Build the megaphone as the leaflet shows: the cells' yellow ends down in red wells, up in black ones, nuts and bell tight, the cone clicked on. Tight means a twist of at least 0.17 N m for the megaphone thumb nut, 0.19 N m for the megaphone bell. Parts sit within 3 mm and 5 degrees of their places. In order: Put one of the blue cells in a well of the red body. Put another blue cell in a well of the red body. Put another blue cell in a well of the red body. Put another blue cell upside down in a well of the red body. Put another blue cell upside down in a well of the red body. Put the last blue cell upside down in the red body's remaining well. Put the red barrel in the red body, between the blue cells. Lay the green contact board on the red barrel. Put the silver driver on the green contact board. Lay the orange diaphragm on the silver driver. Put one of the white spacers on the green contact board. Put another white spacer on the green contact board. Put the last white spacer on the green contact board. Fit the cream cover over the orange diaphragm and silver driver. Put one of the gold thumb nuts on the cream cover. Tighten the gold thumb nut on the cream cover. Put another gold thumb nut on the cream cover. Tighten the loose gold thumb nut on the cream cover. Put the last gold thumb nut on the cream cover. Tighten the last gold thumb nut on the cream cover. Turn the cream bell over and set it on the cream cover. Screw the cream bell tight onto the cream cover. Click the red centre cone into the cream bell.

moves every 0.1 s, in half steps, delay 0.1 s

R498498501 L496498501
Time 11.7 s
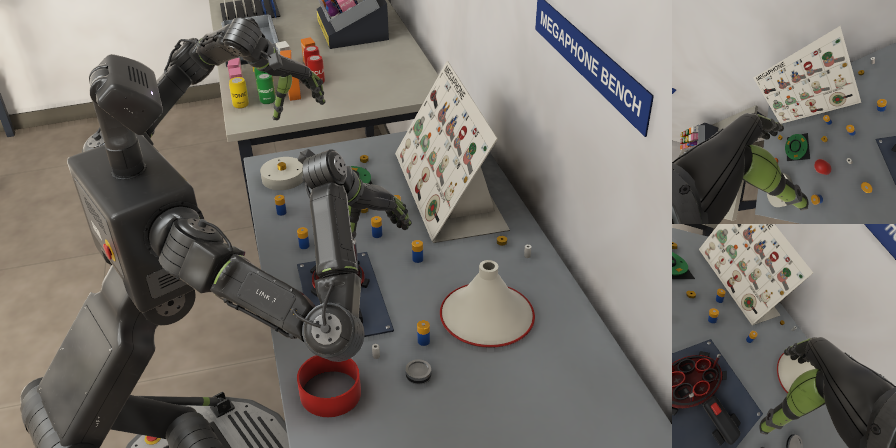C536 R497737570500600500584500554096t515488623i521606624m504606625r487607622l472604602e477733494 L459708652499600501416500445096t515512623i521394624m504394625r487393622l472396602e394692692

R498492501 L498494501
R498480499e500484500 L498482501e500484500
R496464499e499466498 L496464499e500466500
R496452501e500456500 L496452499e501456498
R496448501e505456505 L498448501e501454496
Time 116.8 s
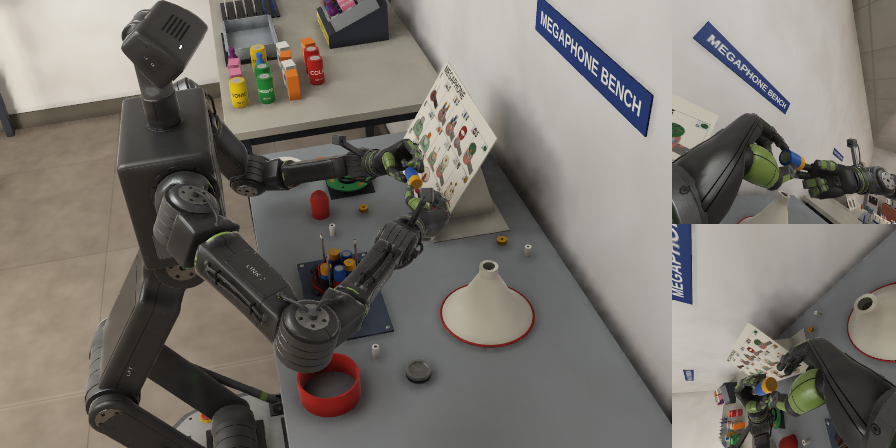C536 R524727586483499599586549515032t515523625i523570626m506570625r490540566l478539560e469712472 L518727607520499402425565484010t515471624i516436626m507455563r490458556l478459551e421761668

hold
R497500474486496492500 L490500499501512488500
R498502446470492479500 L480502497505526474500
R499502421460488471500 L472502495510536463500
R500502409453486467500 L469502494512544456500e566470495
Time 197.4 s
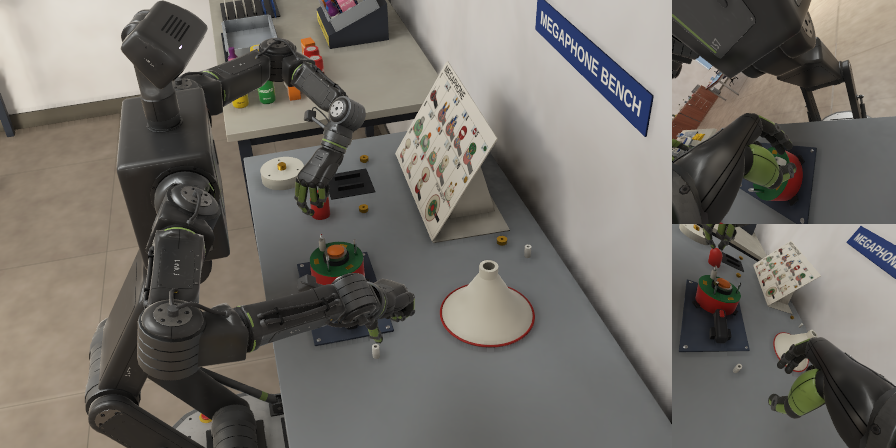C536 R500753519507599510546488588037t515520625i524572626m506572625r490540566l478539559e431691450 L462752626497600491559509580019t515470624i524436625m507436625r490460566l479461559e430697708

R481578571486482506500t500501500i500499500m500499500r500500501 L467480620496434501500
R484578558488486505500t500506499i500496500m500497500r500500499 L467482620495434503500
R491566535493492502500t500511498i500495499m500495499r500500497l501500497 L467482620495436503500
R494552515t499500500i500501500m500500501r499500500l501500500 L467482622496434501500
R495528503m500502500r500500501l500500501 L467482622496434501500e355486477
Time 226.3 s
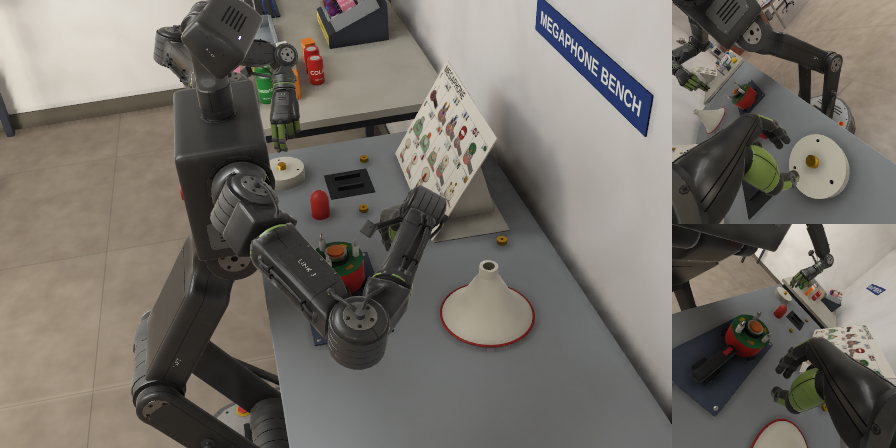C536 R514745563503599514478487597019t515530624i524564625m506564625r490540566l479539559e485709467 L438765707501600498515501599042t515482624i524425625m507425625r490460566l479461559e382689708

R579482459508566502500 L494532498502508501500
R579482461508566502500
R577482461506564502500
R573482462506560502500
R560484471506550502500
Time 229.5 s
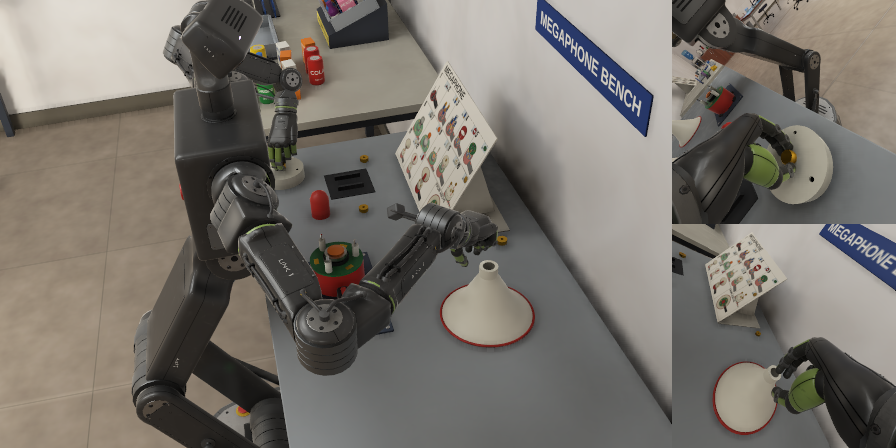C536 R543739549513598518557478579019t515530624i524564625m506564625r490540566l479539559e478704462 L437776707500600499520501598015t515470624i524439625m507439625r490460559l479460554e385690710

R499498498 L507432473500510500500
L517440445500522500500r500499498l500499498
L525452422500532500500
L531464409499538502500
L532470407499538502500r500498499e545514525
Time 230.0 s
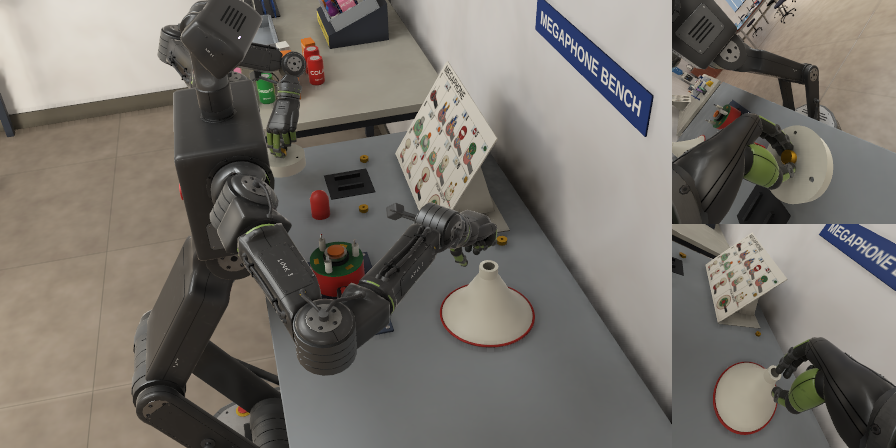C536 R543738549513597518557478579019t515530624i524564625m506564625r490540566l479539559e478704462 L441761694500600500538500592015t515470624i524439625m507439625r490458556l478458551e387689711

L532472405498538499500
L532474407498538499500
L530476405498538499500
L530476405500538500500
L530478405498538499500
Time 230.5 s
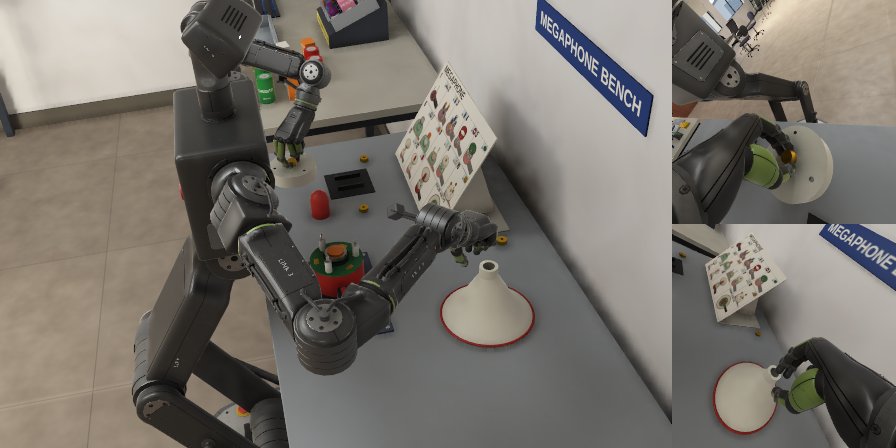C536 R543739549513598518557478579019t515530624i524564625m506564625r490540566l479539559e478704462 L450754668499600500569500572015t515470624i524439625m507439625r490457556l478458551e410693718

L532478407498538499500
L532478407498538499500
L530478405498538499500e667508467
L531478403498540499500e670500447
L530478406500540500500e661498428
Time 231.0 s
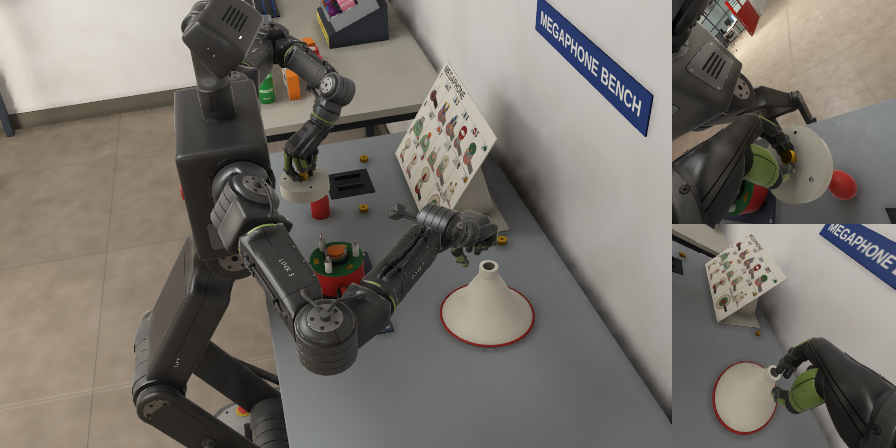C536 R544739549513598518557478579019t515530624i524564625m506564625r490540566l479539559e478704462 L459749643500600501590500543015t515470624i524439625m507439625r490457556l478458551e454695713

L530480405500538500500e649496410
L530482405498538499500e632492397
Re502494501 L530482405498540499500
L528484406498540499500
L530486406498538499500t503480493i497511496
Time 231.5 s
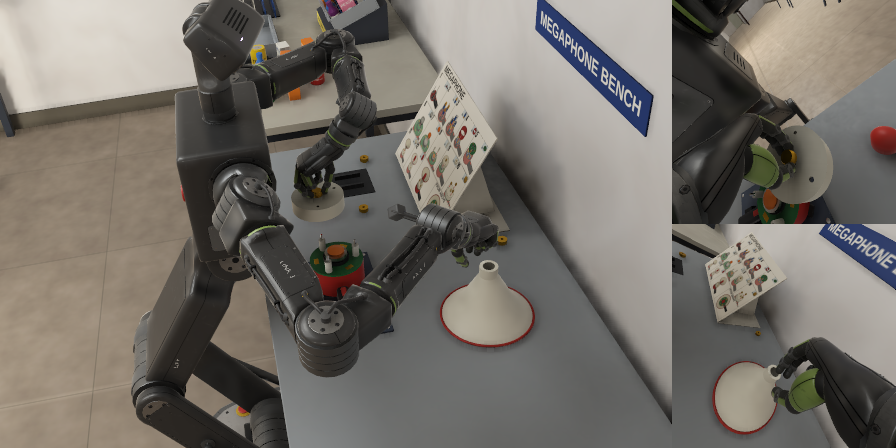C536 R544739549513598518557478579019t515530624i524564625m506564625r490540566l479539559e478703462 L468744617499600501600500506015t515470624i524439625m507439625r490457556l478458551e488693684

L529492408498538499500
L525508416498536499500
L519528431499530498500e531514403
L511540461499518498500e515514446
L503540490
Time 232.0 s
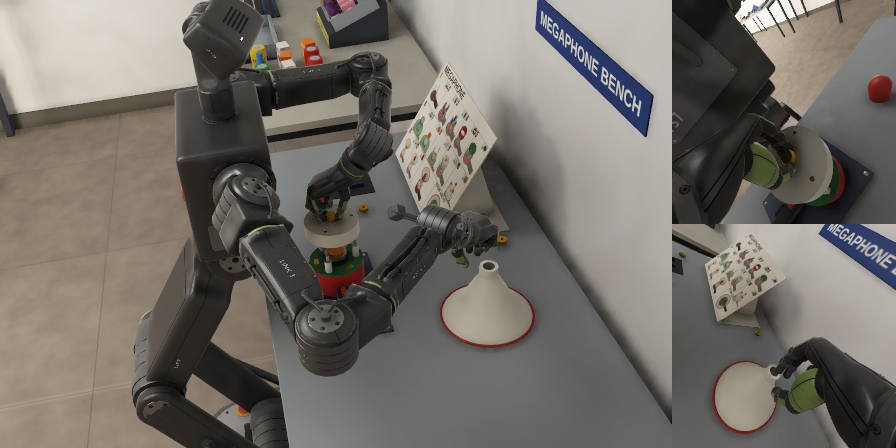C536 R544739549513597518557478579019t515530624i524564625m506564625r490540566l479539559e478703462 L476747595500600501597501475015t515470624i523439625m507439625r490457556l478458551e500696657

L499526504
hold
hold
hold
hold
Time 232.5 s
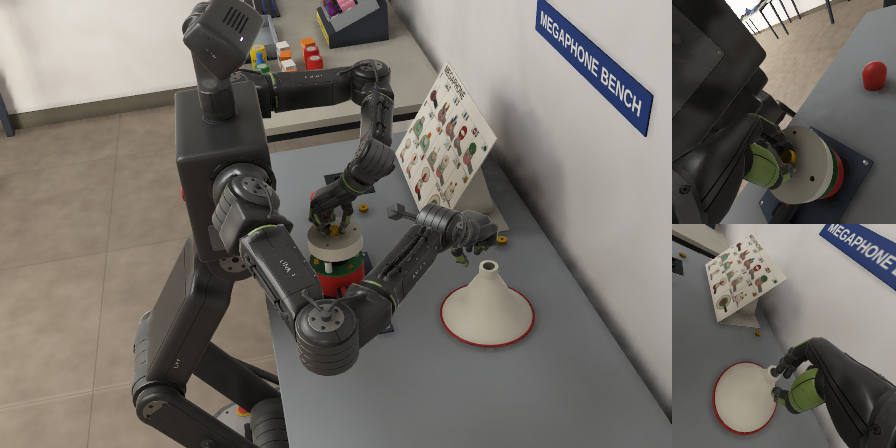C536 R543739549513597518557478579019t515530624i524564625m506564625r490540566l479539559e478703462 L476752595500600501597500474015t515470624i523439625m507439625r490457556l478458551e500698657

hold
L497498503
hold
hold
hold
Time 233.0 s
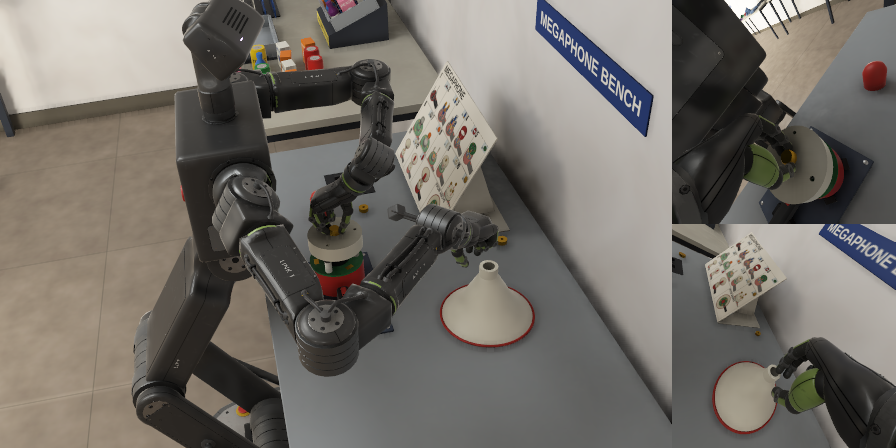C536 R544739549513597518557478579019t515530624i524564625m506564625r490540566l479539559e478703462 L476752595500600500597500474015t515470624i523439625m507439625r490457556l478458551e500698657

L495498503
hold
hold
L497498503
hold
hold
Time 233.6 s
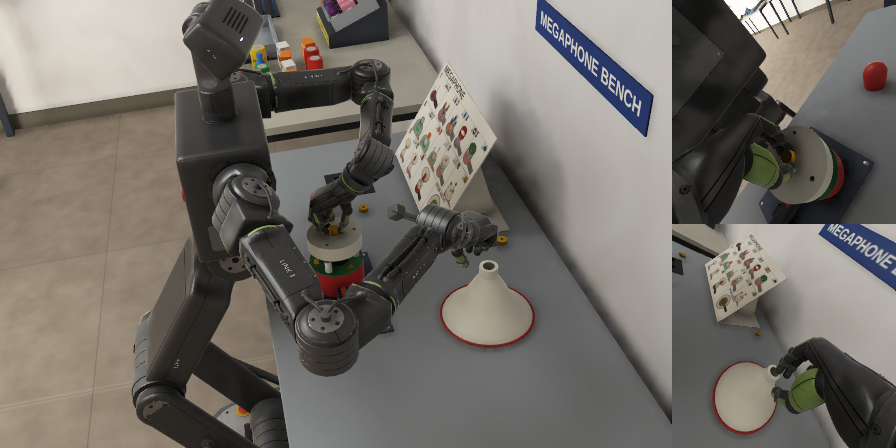C536 R544739549513597518557478579019t515530624i524564625m506564625r490540566l479539559e478703462 L475752595500600500597500474015t515470624i523439625m507439625r490457556l478458551e500698658

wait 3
L498500501t502481494
L498504499501502502500
L498506499
L498506499502502501500
L498508499502502501500
L498508499
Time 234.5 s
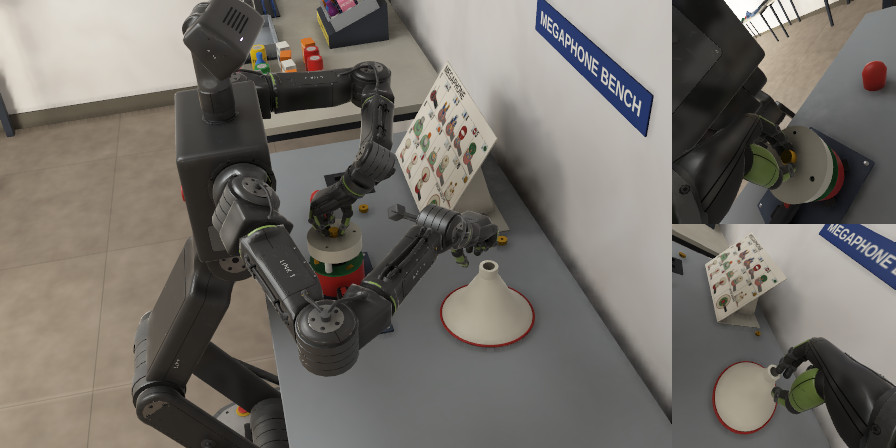C536 R544739549513597518557478579019t515530624i524564625m506564625r490540566l479539559e478703462 L476753594499600502596502473015t515470624i523439625m507439625r490457556l478458551e500700656

L498508501
L497508503
L498508501
L498508501
L498508501
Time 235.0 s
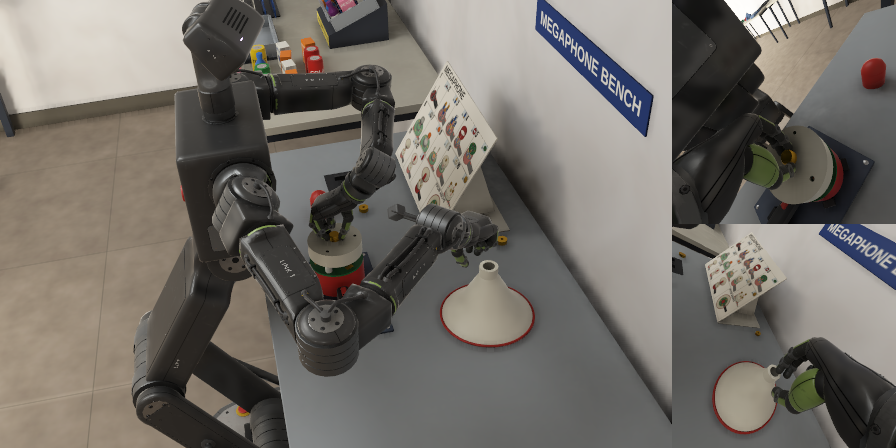C536 R544739549513597518557478579019t515530624i524564625m506564625r490540566l479539559e478703462 L476756594498600502596502473015t515470624i523439625m507439625r490457556l478458551e500702656

L498508501
L498508501
L498510501
L498510501
L498508501
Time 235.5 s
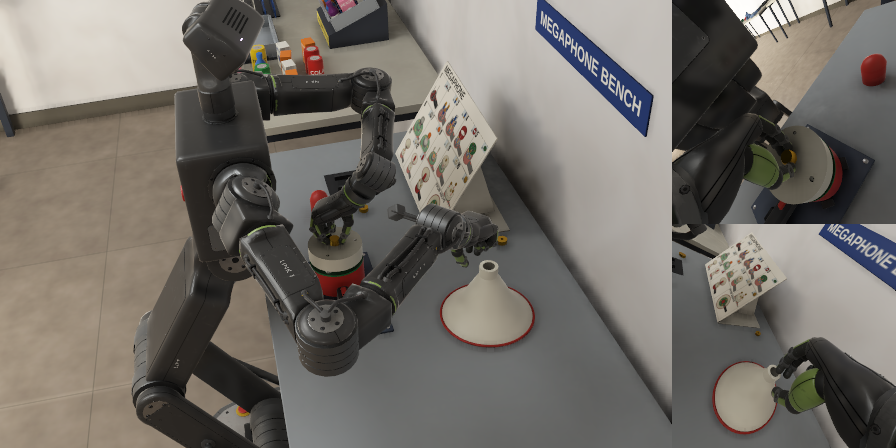C536 R544739549513597518557478579019t515530624i524564625m506564625r490540566l479539559e478703462 L475759594498600502596502473015t515470624i523439625m507439625r490457556l478458551e500703656

L498508501
L498508501
L498506501
L498498501
hold
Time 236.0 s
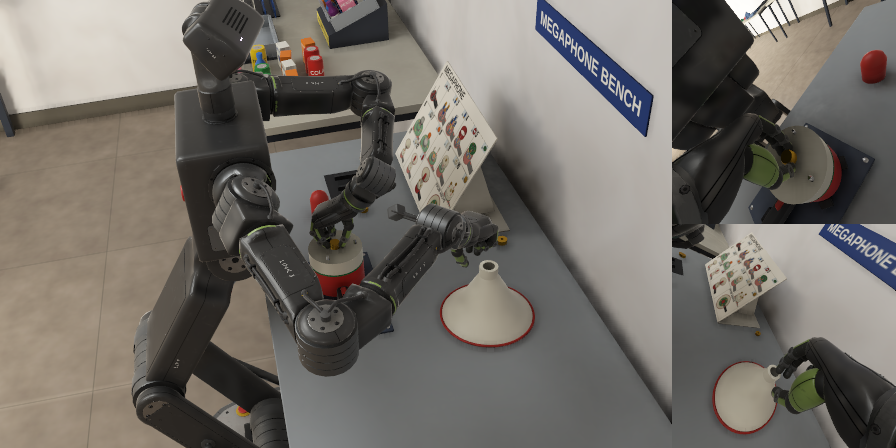C536 R543739549513597518557478579019t515530624i524564625m506564625r490540566l479539559e478703462 L475761594499600502596502473015t515470624i523439625m507439625r490457556l478458551e500704656

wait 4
Lt501484495i499509497m499507497
Lt500494499i500503499m500503499
Lt500501500i500499500m500499500
Lt500503500i499497500m500497500
Lt500504500i499496500m500496500
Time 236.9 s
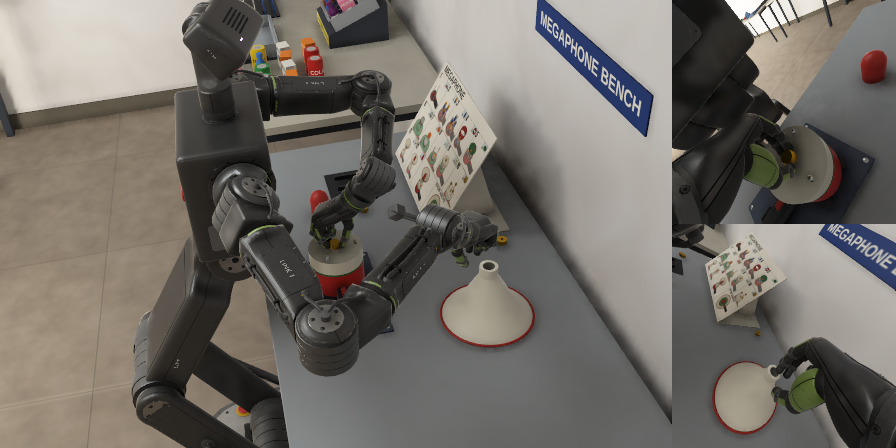C536 R544739549513597518557478579019t515530624i524564625m506564625r490540566l479539559e478703462 L475761594499600502596502473018t515471624i524438626m506438625r490457556l478458551e500704656

hold
hold
Lt500502500
L499498502
L499488502
L498474501
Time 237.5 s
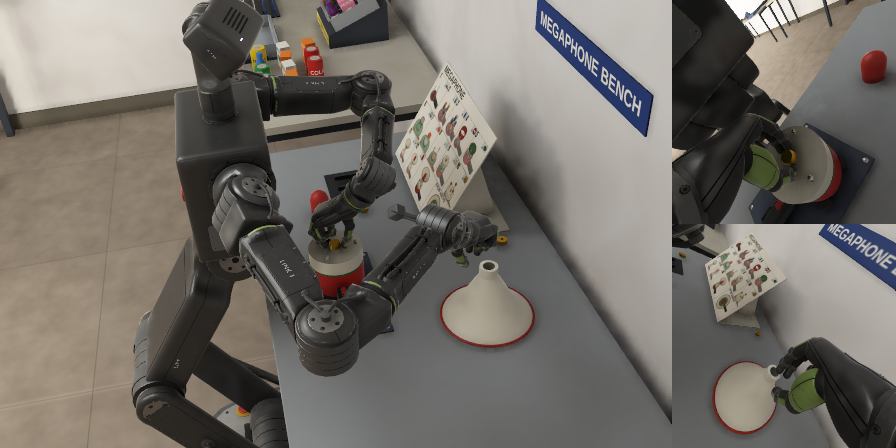C536 R544739549513597518557478579019t515530624i524564625m506564625r490540566l479539559e478703462 L476761594498600502596502473025t515475624i523434625m506435625r490457556l478458551e500704656

L498468501t500499500i500499500m500499500r500502504l500501504
L498468501l500501503
L498480501i501499500m500499500r500502507l501502506
L497492503m500499500r500500504l501501503
Lr500500504l500500503
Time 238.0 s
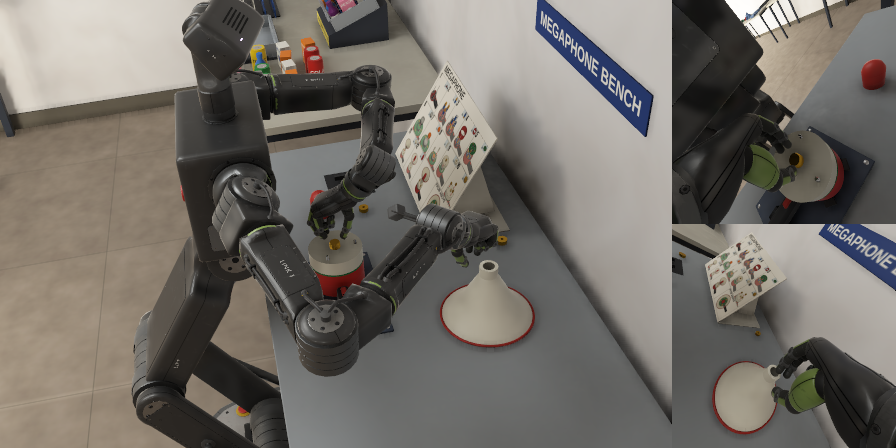C536 R544739549513597518557478579019t515530624i524564625m506564625r490540566l479539559e478703462 L476754594498600502596502473026t515474624i524433625m506434625r490459562l478460556e500701656

L498498501l500500502
Lr500500502
Lr500500502
Ll501500501
Lr500501501
L498494501
L498470501
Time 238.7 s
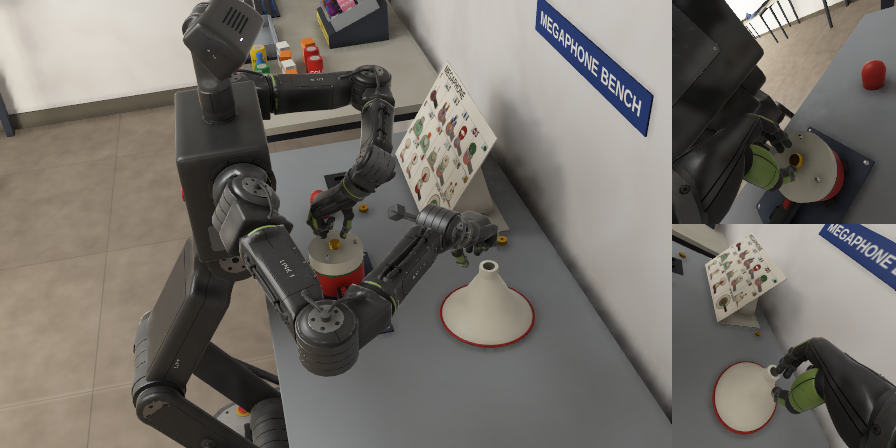C536 R544739549513597518557478579019t515530624i524564625m506564625r490540566l479539559e478703462 L475754594498600502596502473026t515474624i524433625m506433625r490460566l479461559e500701656

L498440501
L498430501e502460499
L497438503e502460501
L497462503
L497486503
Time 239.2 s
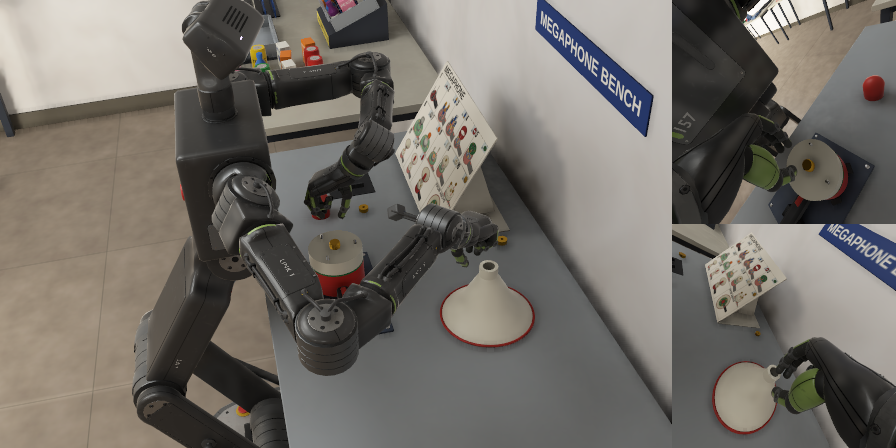C536 R543739549513598518557478579019t515530624i524564625m506564625r490540566l479539559e478703462 L475739594499600502596502473026t515474624i524433625m506433625r490460566l479461559e500693656

hold
hold
hold
B493498506
L498498501 B481494519
B467489533
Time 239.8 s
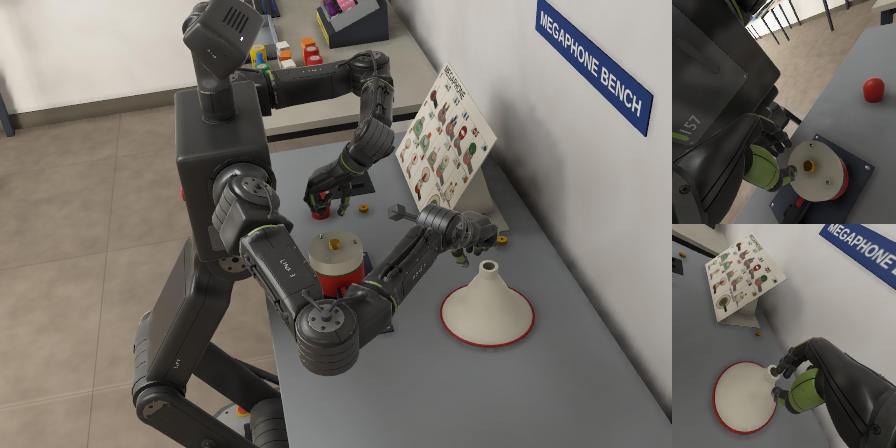C536 R543739550512598518556478580019t515530624i524564625m506564625r490540566l479539559e477703461 L475739595498600502597502474026t515474624i524433625m506433625r490460566l479461559e495692657

B456484543
B448482549
B445481553
B448481551
B453483546
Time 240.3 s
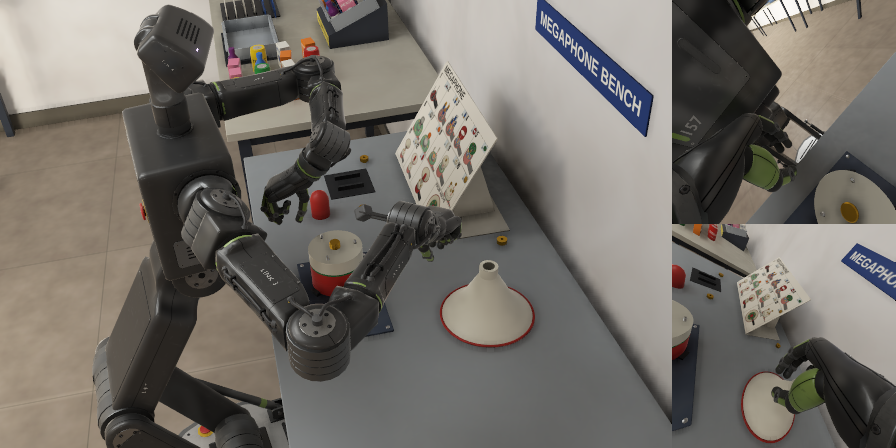C536 R522738556510597520541477588019t515530624i524564625m506564625r490540566l479539559e474703458 L447739588499600502600502491026t515474624i524433625m506433625r490460566l479461559e457692653

B463487536
B476492524
hold
hold
hold
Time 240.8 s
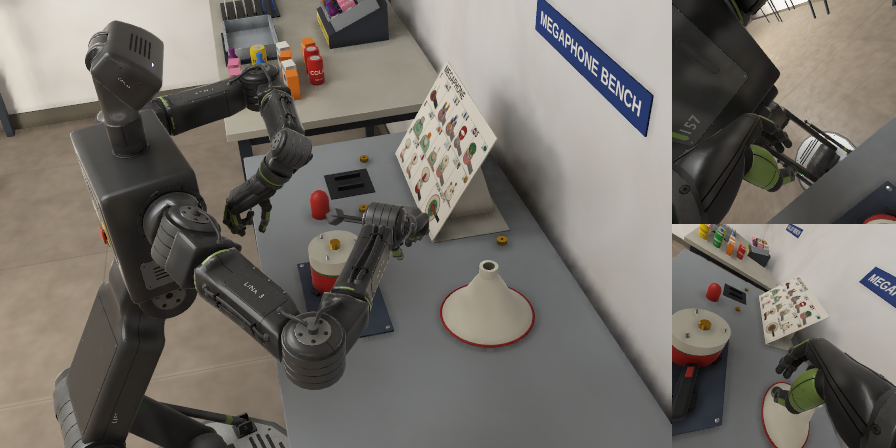C536 R512738558508597521532477592019t515530624i524564625m506564625r490540566l479539559e474703457 L434739583498600502600502500026t515474624i524433625m506433625r490460566l479461559e441692650

hold
hold
hold
hold
hold
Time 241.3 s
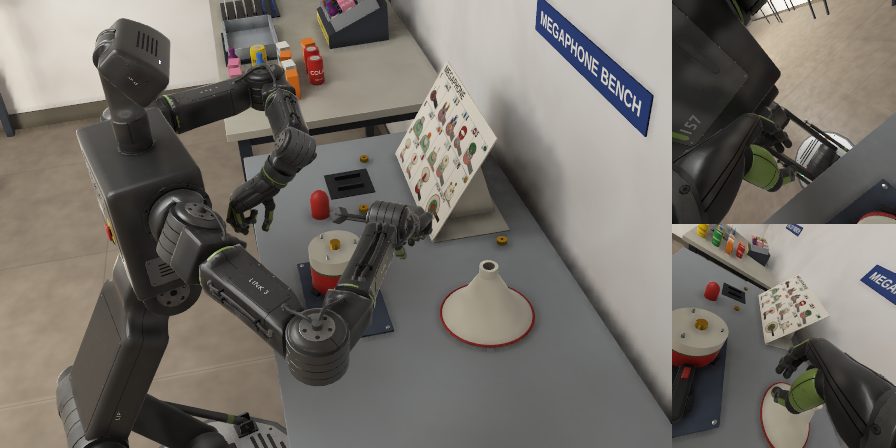C536 R513739558508597521532478592019t515530624i524564625m506564625r490540566l479539559e474703456 L435739583498600502600502500026t515474624i524433625m506433625r490460566l479461559e442692650

hold
hold
L513506522500482500500t500506500i500494500m500494500
L528514543500462500500t500508500i500492500m500492500
L542522565501448498500m500493500
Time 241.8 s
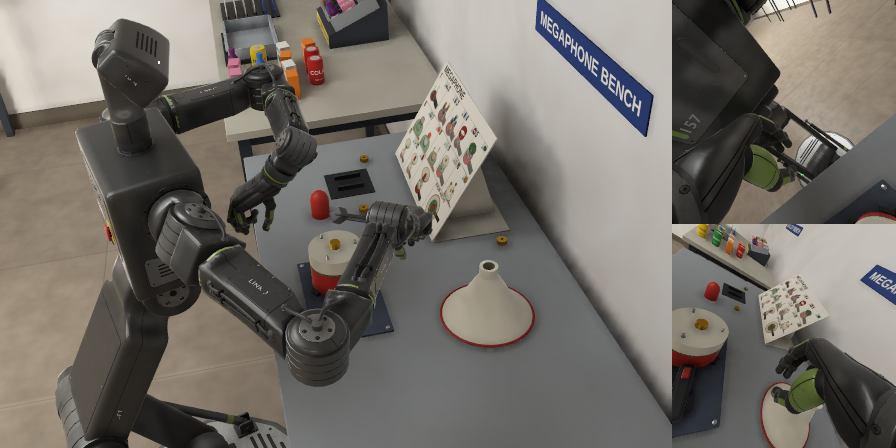C536 R513739558507597521533478592019t515530624i524564625m506564625r490540566l479539559e474703457 L437740587498600502600502510032t514477624i524430626m506430625r490460566l479461559e438694656

L551528578501438498500e442512575
L555530581500434500500e440510569
L558530582501432498500e440512560
L557530582501432498500e440512554
L555530579501432498500
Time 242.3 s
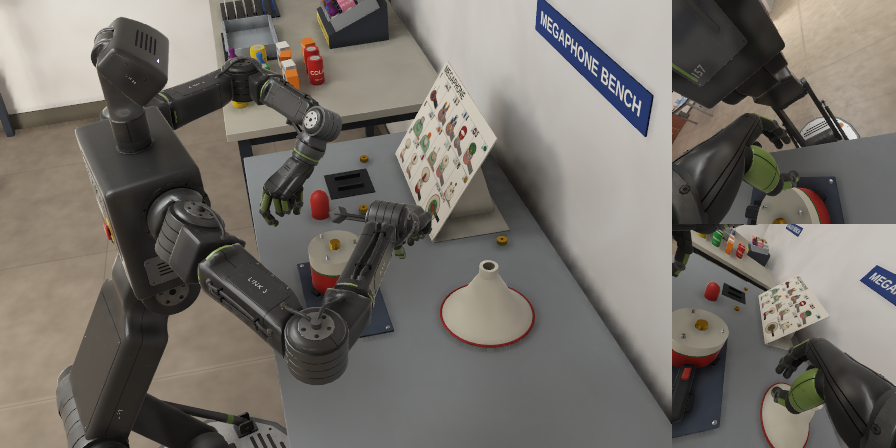C536 R513739559507598521533478592019t515530624i524564625m506564625r490540566l479539559e474703457 L452748608498600501577501564042t514482624i524425626m506425625r490460566l479461559e422697674

L557528580501432498500
L557530582501434498500
L557532582501434498500
L557532582502432499500e468506518
L557532582502432499500e471506515
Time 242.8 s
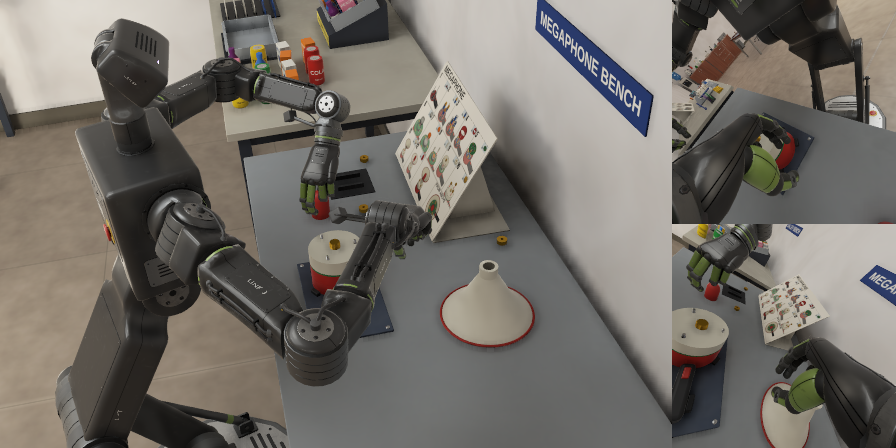C536 R513739559508597521533478592019t515530624i524564625m506564625r490540566l479539559e474703457 L468757629498600499523501597042t514482624i524425626m506425625r490460566l479461559e410701682

L557530580501434498500e481510509
L557534582501432498500e481514507
L557538580501432498500e489514503
L556544577502434499500
L553548572502438499500
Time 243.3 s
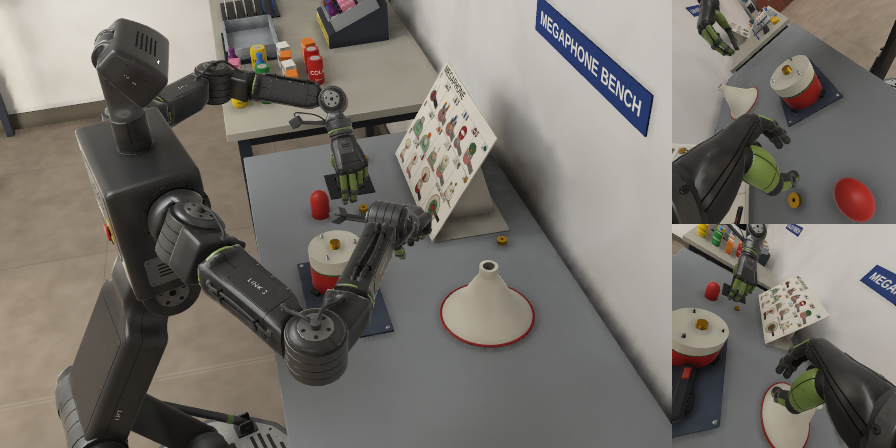C536 R513739559508597521532478592019t515530624i524564625m506564625r490540566l479539559e474703456 L484767652498600499460500592042t515482624i524425626m506425625r490460566l479461559e406705683

L536552549501456496500
L520550526501476496500
L506532508
hold
hold
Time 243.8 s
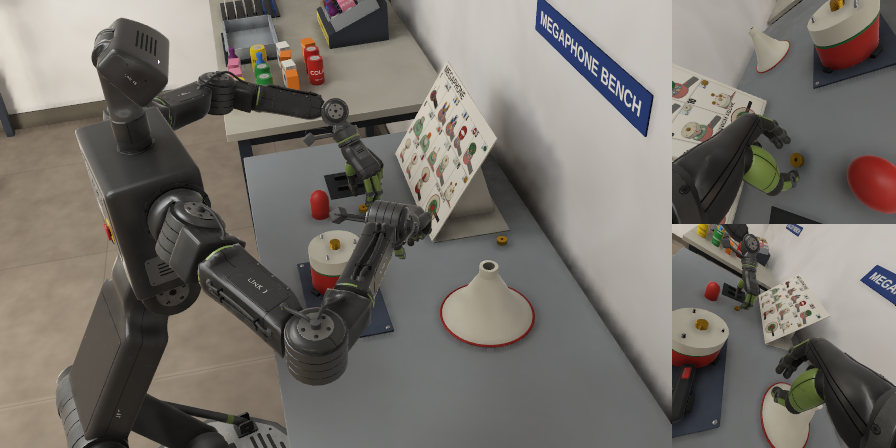C536 R513739559508598521532478592019t515530624i524564625m506564625r490540566l479539559e474703456 L491779662499600499436500577042t515482624i524425626m506425625r490460566l479461559e406710682

L499498498500500500500
hold
L498498499
hold
hold
L499514498t500494500i500505500m500505500
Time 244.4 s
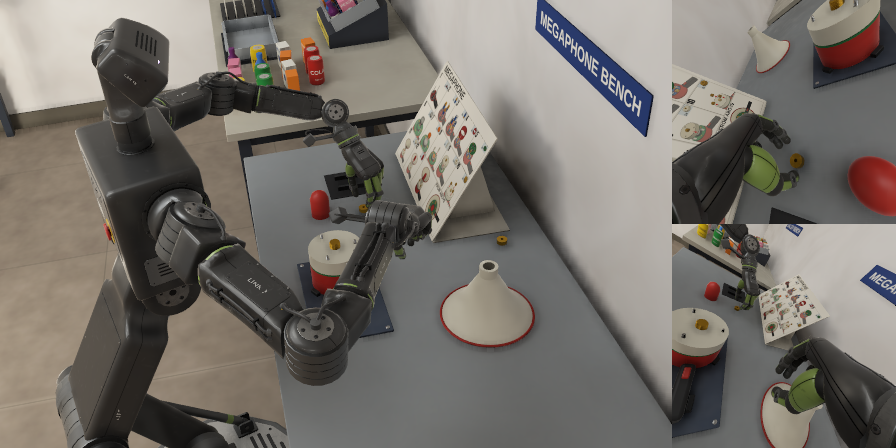C536 R513739559508597521533478592019t515530624i524564625m506564625r490540566l479539559e474703456 L491779661499600499436500577042t515482624i524425626m506425625r490460566l479461559e407710682

L499528496
L499534498i500506500m500505500
L500528500t500496500i500506500m500505500e508508492
L498518499t500496500i500506500m500505500e510504494
Lt500496500i500506500m500505500e505502497
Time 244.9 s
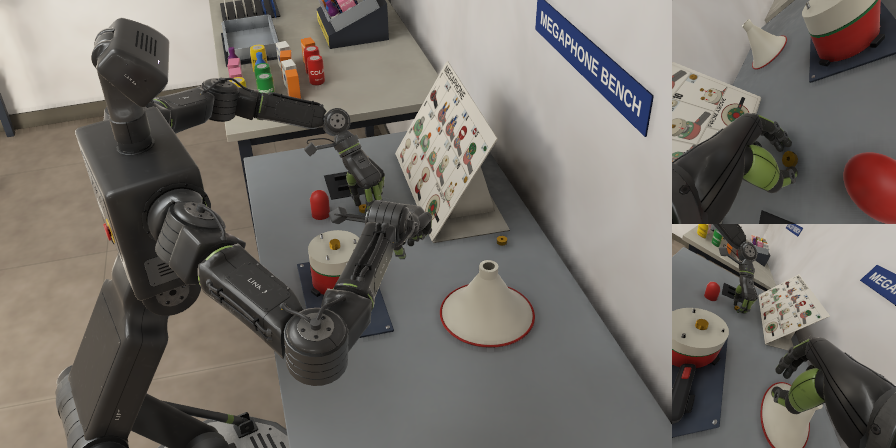C536 R513739559508598521533478592019t515530624i524564625m506564625r490540566l479539559e474703456 L492786661499600499436500577027t515475624i524433626m506432625r490460566l479461559e408713680

Lt500496500i500506500m500505500
Lt500496500i500506500m500505500
Lt501500500m500505500
Lt500501500i499501500m500503500
Lt501492498i499504498m500502498
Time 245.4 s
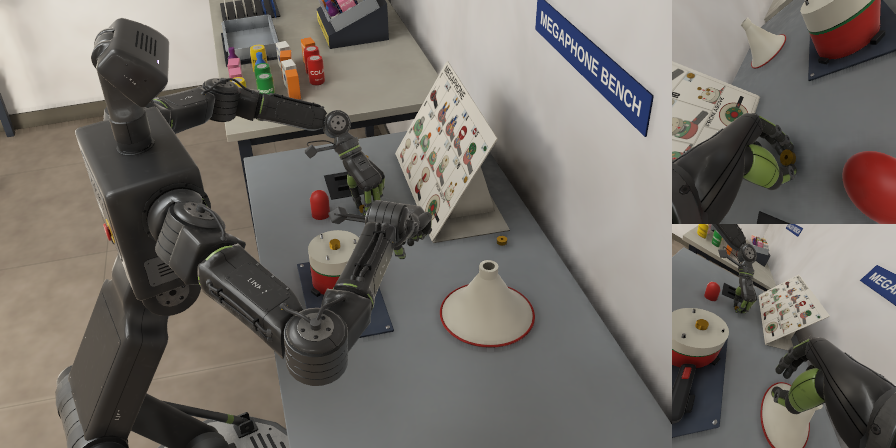C536 R513739559508597521532478592019t515530624i524564625m506564625r490540566l479539559e474703456 L492786661499600499436500577019t515473625i524440626m506439626r490460566l479461559e408713680

Lt501484496i499507498m500504498r500500497l500500498
L498498499
Lt501487497r500500497l500500497
Lm499506498r500500497
Li498508497l501500498
